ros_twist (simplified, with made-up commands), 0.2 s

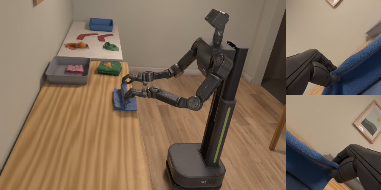R 660 -150 78, 70 -1 -71, 71 -1 70, 1, tips 12 34 103, 16 49 105, 3 48 104, -10 43 102, -23 45 91. L 662 85 78, 70 -1 -71, -71 1 -70, 0, tips 13 -31 105, 18 -43 106, 1 -42 107, -11 -38 102, -24 -40 92. Base. Camera 847 1742 964, -16 -88 -46, -99 13 10

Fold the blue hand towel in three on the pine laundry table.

right_twist: {linear: {x: 0.048, y: -0.001, z: 0.051}, angular: {x: 0.00, y: 0.00, z: 0.00}}
right_gripper: {position: 0.000}
right_thumb: {thumb_x: 0.000, thumb_y: 0.000, thumb_z: 0.000}
right_index: {index_x: 0.000, index_y: 0.000, index_z: 0.000}
right_middle: {middle_x: 0.000, middle_y: 0.000, middle_z: 0.000}
right_ring: {ring_x: 0.000, ring_y: 0.000, ring_z: 0.000}
right_little: {little_x: 0.000, little_y: 0.000, little_z: 0.000}
left_twist: {linear: {x: 0.048, y: -0.002, z: 0.055}, angular: {x: 0.00, y: 0.00, z: 0.00}}
left_gripper: {position: 0.000}
left_thumb: {thumb_x: 0.000, thumb_y: 0.000, thumb_z: 0.000}
left_index: {index_x: 0.000, index_y: 0.000, index_z: 0.000}
left_middle: {middle_x: 0.000, middle_y: 0.000, middle_z: 0.000}
left_ring: {ring_x: 0.000, ring_y: 0.000, ring_z: 0.000}
left_little: {little_x: 0.000, little_y: 0.000, little_z: 0.000}
cmd_vel: {linear: {x: 0.000, y: 0.000}, angular: {z: 0.00}}
